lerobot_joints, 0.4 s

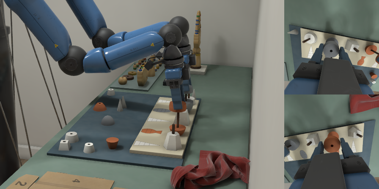R joints -12 28 84 -2 -102 12, 620 -104 894, 17 1 -99, 0 -100 0, 57. L joints -13 28 83 -2 -102 13, 619 102 888, 17 0 -99, 1 -100 0, 53. Torso joints 666. Base. Camera 789 -1463 1382, -20 93 -32, 98 22 1
{"right_j1.pos": -12.4, "right_j2.pos": 28.5, "right_j3.pos": 83.6, "right_j4.pos": -1.9, "right_j5.pos": -102.5, "right_j6.pos": 11.7, "right_grip.pos": 61, "left_j1.pos": -12.8, "left_j2.pos": 28.2, "left_j3.pos": 83.0, "left_j4.pos": -2.4, "left_j5.pos": -101.8, "left_j6.pos": 12.5, "left_grip.pos": 56, "t1.pos": 666.4, "forward.pos": 0.0, "left.pos": 0.0, "turn_left.pos": 0.0}

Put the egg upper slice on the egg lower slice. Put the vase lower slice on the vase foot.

{"right_j1.pos": -12.0, "right_j2.pos": 29.0, "right_j3.pos": 82.9, "right_j4.pos": -1.8, "right_j5.pos": -102.2, "right_j6.pos": 11.4, "right_grip.pos": 55, "left_j1.pos": -13.0, "left_j2.pos": 28.8, "left_j3.pos": 81.9, "left_j4.pos": -2.3, "left_j5.pos": -101.1, "left_j6.pos": 12.4, "left_grip.pos": 50, "t1.pos": 666.4, "forward.pos": -0.1, "left.pos": 0.1, "turn_left.pos": 0.0}
